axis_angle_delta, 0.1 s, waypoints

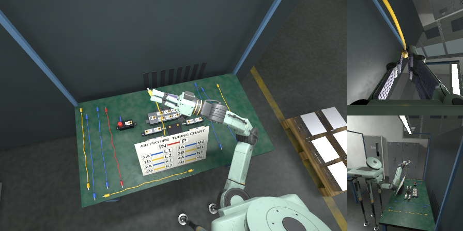R 695 269 600, 49 86 11, -78 38 50, 12. Base. Camera 338 350 1189, 39 -18 -90, -27 -96 8

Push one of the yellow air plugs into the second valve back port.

position: 0.0 -0.1 0.1; rotation: -0.62 0.14 -0.77 0.4; gripper: 0.0
base: 0.0 -3.8 0.0
